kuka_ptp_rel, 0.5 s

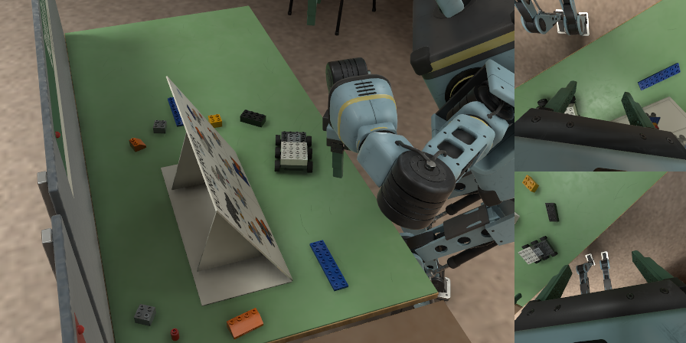R joints 151 36 -90 105 -64 99 -109, 461 -148 264, 0 0 -100, 0 -100 0, 110. L joints 151 68 -104 140 -70 92 59, 332 273 140, -9 0 -100, 20 98 -1, 83. Torso joints 304. Base. Camera 338 1227 981, 14 -71 -69, -98 -20 1

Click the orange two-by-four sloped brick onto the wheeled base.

R: PTP_REL {A1 -0.05, A2 -0.01, A3 -0.02, A4 -0.07, A5 -0.03, A6 0.00, A7 -0.07}
L: PTP_REL {A1 -0.28, A2 24.89, A3 2.58, A4 -5.44, A5 -2.30, A6 12.04, A7 9.37}
